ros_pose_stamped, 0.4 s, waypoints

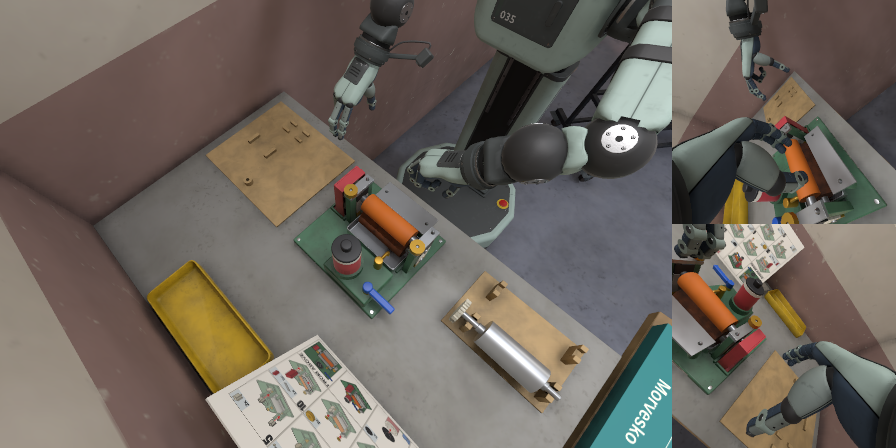R 512 -115 198, 0 0 -100, 100 0 0, 81, tips 13 -10 103, 20 88 104, 5 88 105, -8 34 55. L 534 97 207, 0 0 -100, -16 99 0, 36, tips 13 -15 104, 20 -64 105, 5 -64 105, -8 -33 56. Base. Camera 857 213 715, -27 -33 -90, -71 70 -5
right_pose: {position: {x: 0.5123, y: -0.1146, z: 0.1981}, orientation: {x: -0.707, y: -0.707, z: -0.002, w: 0.001}}
right_gripper: {position: 0.0806}
right_thumb: {thumb_x: 0.0125, thumb_y: -0.0096, thumb_z: 0.1032}
right_index: {index_x: 0.0196, index_y: 0.0879, index_z: 0.1043}
right_middle: {middle_x: 0.0054, middle_y: 0.0882, middle_z: 0.1052}
right_ring: {ring_x: -0.0081, ring_y: 0.0340, ring_z: 0.0554}
left_pose: {position: {x: 0.5337, y: 0.0970, z: 0.2069}, orientation: {x: -0.082, y: 0.997, z: 0.000, w: 0.002}}
left_gripper: {position: 0.0362}
left_thumb: {thumb_x: 0.0129, thumb_y: -0.0151, thumb_z: 0.1044}
left_index: {index_x: 0.0196, index_y: -0.0639, index_z: 0.1051}
left_middle: {middle_x: 0.0054, middle_y: -0.0641, middle_z: 0.1051}
left_ring: {ring_x: -0.0085, ring_y: -0.0334, ring_z: 0.0557}
base: {forward: 0.0000, left: 0.0000, turn_left: 0.000}

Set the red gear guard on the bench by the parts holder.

right_pose: {position: {x: 0.5151, y: -0.1089, z: 0.1961}, orientation: {x: -0.707, y: -0.707, z: 0.000, w: 0.000}}
right_thumb: {thumb_x: 0.0125, thumb_y: -0.0103, thumb_z: 0.1033}
right_index: {index_x: 0.0197, index_y: 0.0879, index_z: 0.1043}
right_middle: {middle_x: 0.0054, middle_y: 0.0886, middle_z: 0.1053}
right_ring: {ring_x: -0.0081, ring_y: 0.0340, ring_z: 0.0553}
left_pose: {position: {x: 0.5379, y: 0.1013, z: 0.2049}, orientation: {x: -0.083, y: 0.997, z: -0.003, w: -0.001}}
left_gripper: {position: 0.0352}
left_thumb: {thumb_x: 0.0128, thumb_y: -0.0154, thumb_z: 0.1044}
left_index: {index_x: 0.0195, index_y: -0.0631, index_z: 0.1052}
left_middle: {middle_x: 0.0054, middle_y: -0.0641, middle_z: 0.1050}
left_ring: {ring_x: -0.0086, ring_y: -0.0334, ring_z: 0.0560}
base: {forward: 0.0661, left: 0.0567, turn_left: -0.018}
